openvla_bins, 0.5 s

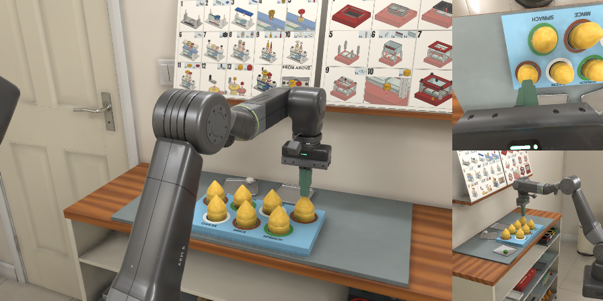R 197 101 1007, 4 94 35, -91 -12 40, 0. Base. Camera 1385, -4 -94 -35

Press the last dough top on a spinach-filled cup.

80 134 91 128 128 128 0 128 128 128
